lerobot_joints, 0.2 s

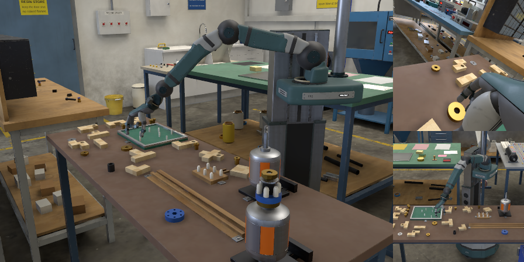R joints 100 67 68 4 30, -39 -730 89, 28 -17 -95, -55 -83 -1, 41, tips 15 8 124, 15 85 125, 6 43 74. Torso joints 732. Base. Camera 1526 -570 569, -95 7 -29, 8 100 -2
{"j1.pos": 100.1, "j2.pos": 67.4, "j3.pos": 68.5, "j4.pos": 3.6, "j5.pos": 30.0, "grip.pos": 43, "thumb_x.pos": 15.3, "thumb_y.pos": 7.8, "thumb_z.pos": 124.1, "index_x.pos": 15.1, "index_y.pos": 85.1, "index_z.pos": 125.5, "middle_x.pos": 6.1, "middle_y.pos": 43.5, "middle_z.pos": 74.1, "t1.pos": 731.7, "forward.pos": 0.0, "left.pos": 0.0, "turn_left.pos": 0.0}

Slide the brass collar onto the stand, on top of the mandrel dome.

{"j1.pos": 101.9, "j2.pos": 76.5, "j3.pos": 53.7, "j4.pos": 8.8, "j5.pos": 29.8, "grip.pos": 43, "thumb_x.pos": 15.3, "thumb_y.pos": 7.7, "thumb_z.pos": 124.1, "index_x.pos": 15.2, "index_y.pos": 85.6, "index_z.pos": 125.5, "middle_x.pos": 6.2, "middle_y.pos": 43.5, "middle_z.pos": 74.2, "t1.pos": 731.7, "forward.pos": 0.1, "left.pos": 0.0, "turn_left.pos": 0.0}
